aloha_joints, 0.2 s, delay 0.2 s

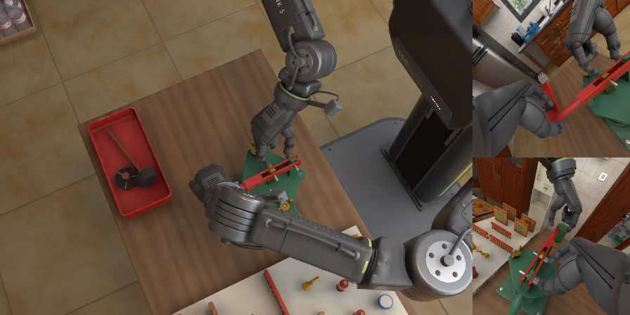R joints 122 29 -113 126 65 -57 113, 449 11 223, -1 31 -95, 100 4 0, 20, tips 12 17 104, 12 62 105, 6 37 62, -8 34 55, -18 33 50. L joints 94 26 -84 70 116 -72 -45, 578 40 239, 0 0 -100, -4 100 0, 20, tips 12 -17 104, 13 -62 105, 5 -36 62, -9 -34 55, -18 -33 50. Torso joints 646. Base. Camera 664 347 1148, -14 -36 -92, -90 43 -3
[1.646, 0.454, -1.460, 1.226, 2.031, -1.257, -0.791, 0.25, 0.012, -0.017, 0.104, 0.013, -0.062, 0.105, 0.005, -0.036, 0.062, -0.009, -0.034, 0.055, -0.018, -0.033, 0.050, 2.122, 0.498, -1.978, 2.205, 1.135, -0.999, 1.974, 0.24, 0.012, 0.017, 0.104, 0.012, 0.062, 0.105, 0.006, 0.037, 0.062, -0.008, 0.034, 0.055, -0.018, 0.033, 0.050, 0.646, 0.000, 0.000, 0.000]

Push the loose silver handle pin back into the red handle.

[1.659, 0.448, -1.451, 1.215, 2.036, -1.273, -0.787, 0.25, 0.012, -0.017, 0.104, 0.012, -0.062, 0.105, 0.005, -0.036, 0.063, -0.008, -0.034, 0.055, -0.017, -0.033, 0.049, 2.122, 0.526, -1.985, 2.220, 1.128, -0.994, 1.961, 0.24, 0.013, 0.016, 0.104, 0.012, 0.062, 0.105, 0.005, 0.037, 0.062, -0.008, 0.034, 0.054, -0.017, 0.033, 0.050, 0.646, 0.000, 0.000, 0.000]
